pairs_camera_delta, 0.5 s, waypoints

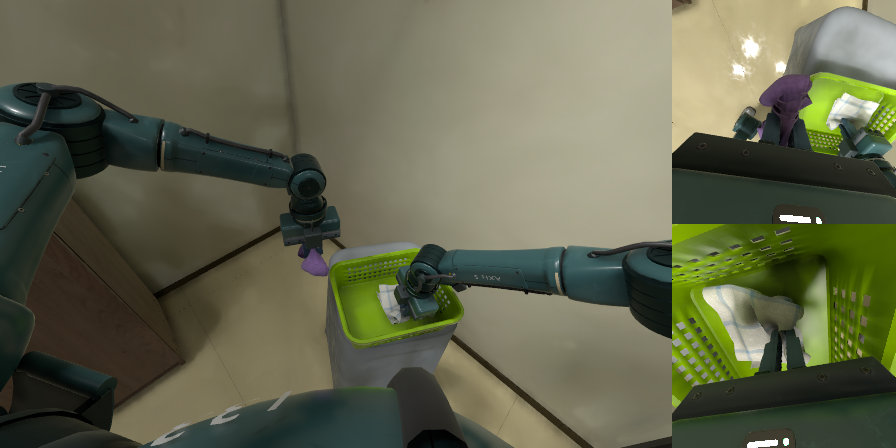R 176 214 672, -3 65 76, 23 74 -63, 8. L -49 74 590, 1 74 68, 97 -16 16, 11. Base. Camera 1157, 0 -73 -68

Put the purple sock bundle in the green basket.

R: position x=+1 y=-2 z=-8 rotation rx=-0.7 ry=+0.0 rz=+0.0 grip=+12 | L: position x=+0 y=+0 z=+0 rotation rx=+0.0 ry=-0.2 rz=-0.1 grip=-4 | base forward=+0 left=+0 turn_left=+0.0
